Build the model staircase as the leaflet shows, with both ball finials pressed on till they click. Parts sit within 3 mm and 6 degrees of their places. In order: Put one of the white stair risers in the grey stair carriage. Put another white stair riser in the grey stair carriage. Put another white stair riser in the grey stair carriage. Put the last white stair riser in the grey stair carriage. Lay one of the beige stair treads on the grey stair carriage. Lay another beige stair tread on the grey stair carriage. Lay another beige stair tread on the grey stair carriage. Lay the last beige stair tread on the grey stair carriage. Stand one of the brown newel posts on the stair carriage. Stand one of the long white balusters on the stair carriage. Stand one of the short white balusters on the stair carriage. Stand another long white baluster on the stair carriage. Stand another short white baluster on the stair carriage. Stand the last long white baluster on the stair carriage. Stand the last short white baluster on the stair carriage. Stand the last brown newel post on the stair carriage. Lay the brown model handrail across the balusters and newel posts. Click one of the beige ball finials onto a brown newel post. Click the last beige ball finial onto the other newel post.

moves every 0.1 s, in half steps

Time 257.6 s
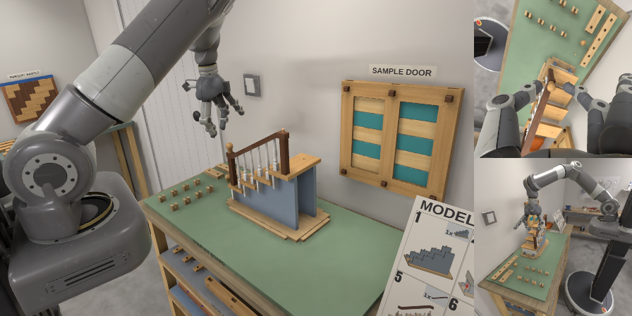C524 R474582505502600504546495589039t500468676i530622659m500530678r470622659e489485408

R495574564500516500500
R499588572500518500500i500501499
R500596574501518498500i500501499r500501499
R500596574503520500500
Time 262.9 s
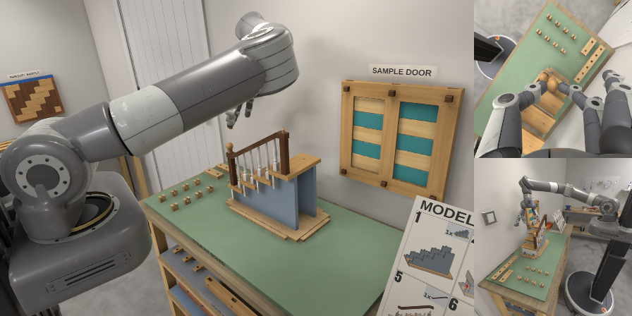C524 R489573503470595510524497597018t500478675i530599675m500519677r470595676e511517397

R551440411496488462500
R556446407494490461500
R557452405493492465500e490444423
R561458406495496479500e494468416
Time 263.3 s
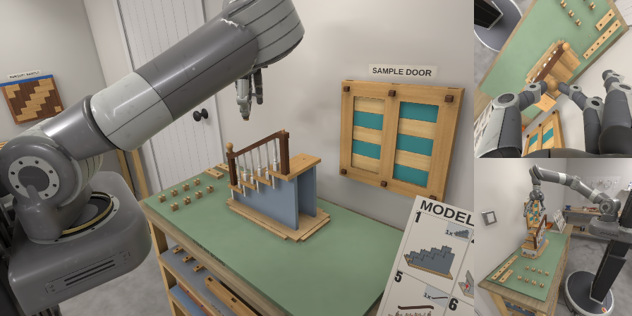C524 R502561482497600507516494599018t500478675i530599675m500519677r470595676e509502379

R565466404496498492500e498484412
R569476402
R566484407
R558492421
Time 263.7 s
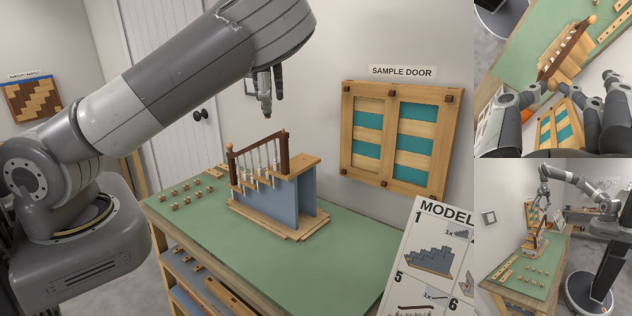C524 R516556461501600506515494599018t500478675i530599675m500519677r470595676e509500360

R545502439
R526514467
R510524490
R501522498
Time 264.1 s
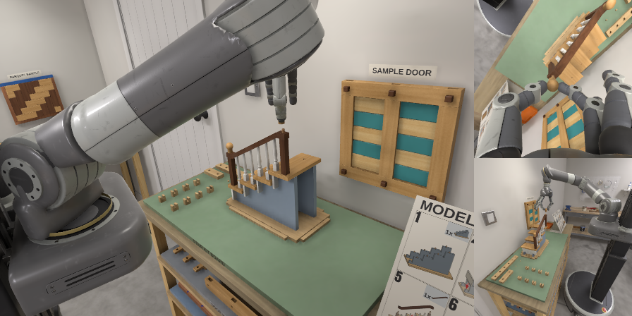C524 R522558453501600505515495599018t500478675i530599675m500519677r470595676e509503352

R500512500
R500504500
R500502500
R500502500
